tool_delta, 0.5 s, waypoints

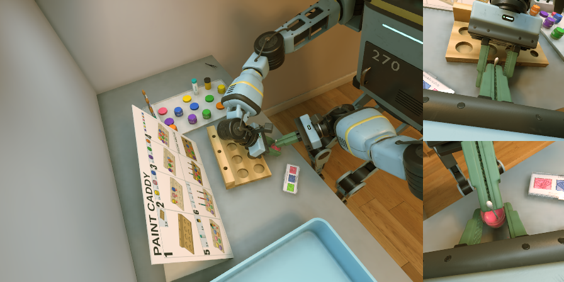R 177 663 443, 76 65 6, 7 1 -100, 35. L 183 625 438, -89 44 -8, -9 0 100, 1. Base. Camera 683, -7 80 59, 100 8 0

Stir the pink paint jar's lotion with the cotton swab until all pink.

R500500500500500500496 L499497497500500500499 B500500500
